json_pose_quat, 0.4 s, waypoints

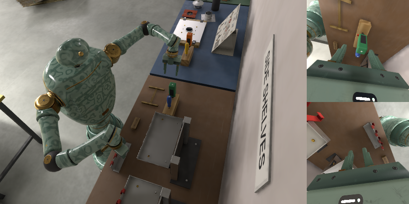R 497 -185 268, 0 0 -100, -100 5 0, 28. L 389 420 278, 10 -29 -95, 94 34 -1, 66. Base. Camera 952 -387 1273, -41 44 -80, 79 60 -7
{"right": {"position": [0.497, -0.185, 0.268], "rotation": [0.001, -0.690, 0.723, 0.000], "gripper": 0.028}, "left": {"position": [0.389, 0.420, 0.278], "rotation": [0.126, 0.566, 0.810, -0.093], "gripper": 0.066}, "base": [0.000, 0.000, 0.000]}

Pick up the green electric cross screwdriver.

{"right": {"position": [0.496, -0.185, 0.268]}, "left": {"position": [0.389, 0.421, 0.278]}, "base": [0.015, -0.003, -0.042]}
